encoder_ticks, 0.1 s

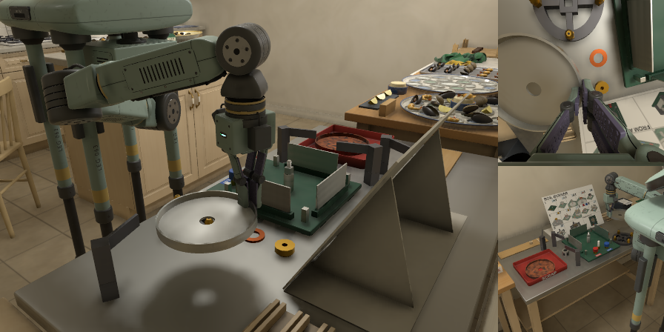R joints 67 108 -76 87 -72 105 -142, 718 -188 125, 0 0 -100, 24 97 0, 3. Torso joints 554. Base. Camera 1114 -643 445, -60 70 -40, 76 64 -2
2812,3274,1185,3037,1226,3238,433,3,554,0,0,2048

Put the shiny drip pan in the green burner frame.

2779,3300,1194,3073,1257,3238,560,0,554,0,0,2048
